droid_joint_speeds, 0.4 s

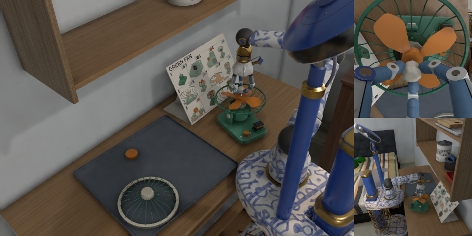R joints 77 51 95 107 -51 84 -113, 448 -111 205, -1 0 -100, -79 62 1, 23, tips 0 -22 146, 16 9 145, -15 9 145. Torso joints 525. Base. Camera -500 849 1190, 64 -41 -65, -58 -82 -4

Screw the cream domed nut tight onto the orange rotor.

[-0.01, 0.03, -0.06, 0.07, -0.05, -0.08, 0.03, 0.94, 0.000, 0.000, 0.000, 0.000, 0.000, 0.000, 0.000, 0.000, 0.000, 0.000, 0.000, 0.000, 0.000]
